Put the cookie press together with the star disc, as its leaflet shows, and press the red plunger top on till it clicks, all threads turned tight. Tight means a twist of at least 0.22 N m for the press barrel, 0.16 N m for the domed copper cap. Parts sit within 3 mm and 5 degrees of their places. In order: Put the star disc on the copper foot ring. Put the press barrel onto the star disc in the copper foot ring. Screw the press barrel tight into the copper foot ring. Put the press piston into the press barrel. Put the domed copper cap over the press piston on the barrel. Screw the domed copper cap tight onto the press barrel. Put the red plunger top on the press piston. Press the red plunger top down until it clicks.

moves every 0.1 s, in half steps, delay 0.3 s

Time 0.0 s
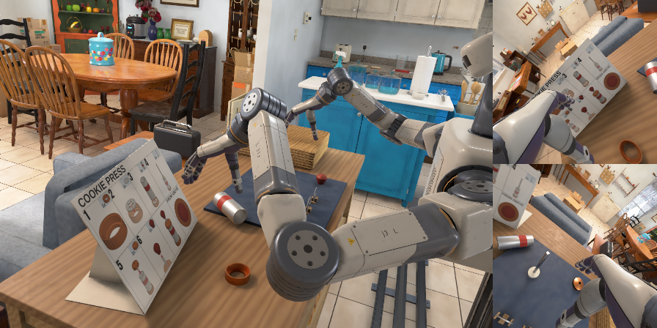C523 R557598567500600500408500540096t515488623i521606624m504606625r487607622l472604602e647591582 L492595452500600500592500460096t515512623i521394624m504394625r487393622l472396602e529586370

hold
R500496500 L500496500
R500488500e500488500 L500488500e500488500
R500476500e500474500 L500476500e500474500
R500464500e500462500 L500462500e500462500
R500454500e497458500 L500452500e499456501
R500450500e496456499 L500450500e499456504
R500448500e497454500 L500450500e499454501
R500454500e500456500 L500456500e500456500
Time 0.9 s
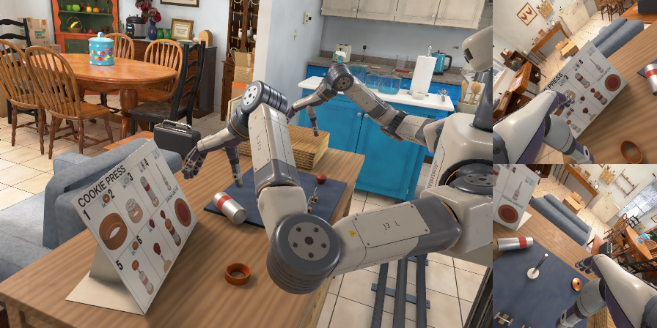C523 R557593567500600500408500540096t515488623i521606624m504606625r487607622l472604602e647586582 L492590452500600500592500460096t515512623i521394624m504394625r487393622l472396602e529582370

R500458500e500456500 L500456500e500456500
R500458500e500458500 L500458500e500458500
R500458500e500458500 L500458500e500458500
R500458500e500458500 L500458500e500458500
R500460500e500458500 L500460500e500458500
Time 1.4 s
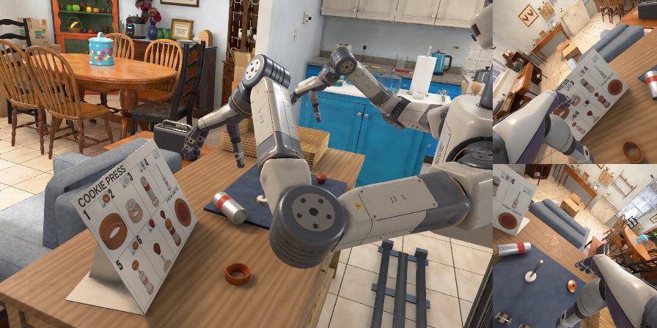C523 R557581568500600500408500540096t515488623i521606624m504606625r487607622l472604602e646575582 L492578452500600500592500460096t515512623i521394624m504394625r487393622l472396602e529570371

R500458500e500458500 L500458500e500458500
R500458500e500458500 L500458500e500458500
R500458500e500458500 L500458500e500458500
R500460500e500460500 L500460500e500460500
R500462500e500462500 L500462500e500462500
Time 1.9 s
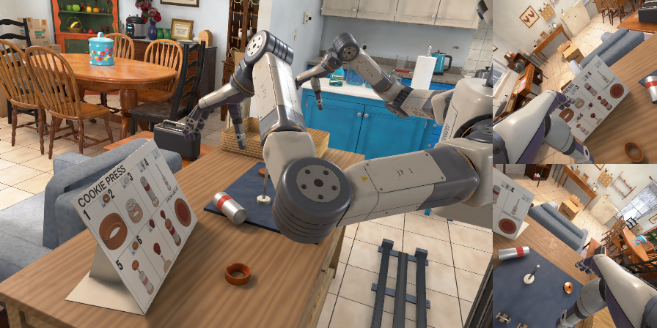C523 R557570568500600500408500540096t515488623i521606624m504606625r487607622l472604602e646564583 L492567452500600500592500460096t515512623i521394624m504394625r487393622l472396602e529559371

R500462500e500462500 L500462500e500462500
R500462500e500462500 L500464500e500462500
R500462500e500462500 L500464500e500462500
R500470500e503464500 L500470500e501466499
R500480500e506470500 L500478500e503472497
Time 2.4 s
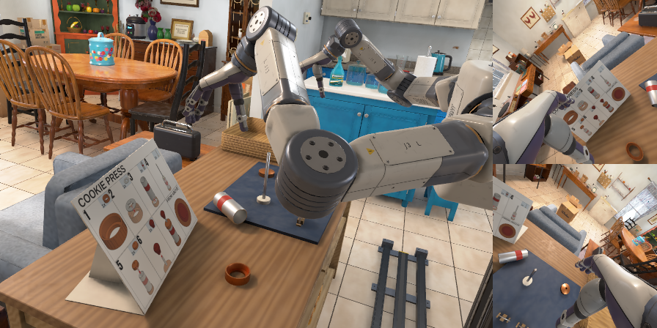C523 R557560568500600500408500540096t515488623i521606624m504606625r487607622l472604602e646554583 L492557452500600500592500460096t515512623i521394624m504394625r487393622l472396602e529549371

hold
hold
hold
hold
hold
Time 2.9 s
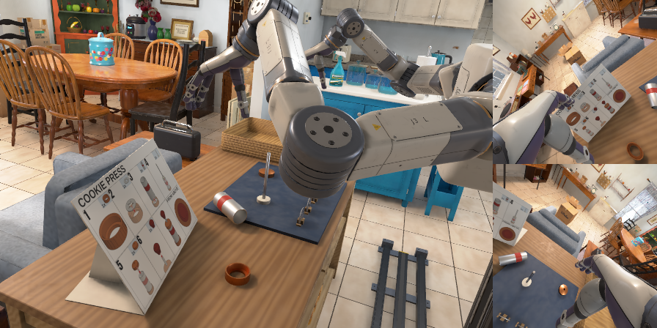C523 R557554567500600500408500540096t515488623i521606624m504606625r487607622l472604602e647546582 L492550452500600500592500460096t515512623i521394624m504394625r487393622l472396602e529542370

hold
B500503506
B500511521
B500521538
B501529553
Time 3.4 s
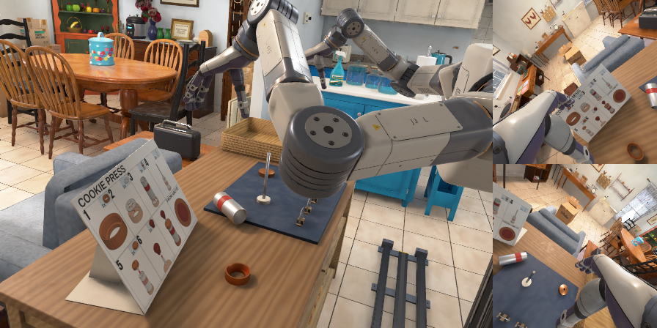C523 R557554567500600500408500540096t515488623i521606624m504606625r487607622l472604602e647546582 L492551451500600500592500460096t515512623i521394624m504394625r487393622l472396602e529542370

B502534562
B503536565
B505533561
B505527552
B504518536
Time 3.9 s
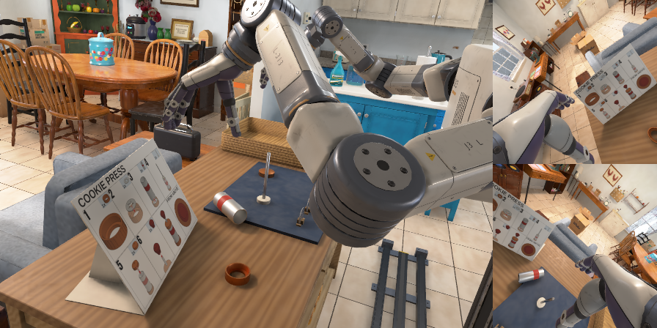C523 R530554537500600500403500523096t515488623i521606624m504606625r487607622l472604602e621546570 L486551412500600500597500477096t515512623i521394624m504394625r487393622l472396602e536542343

B503509519
hold
hold
hold
hold
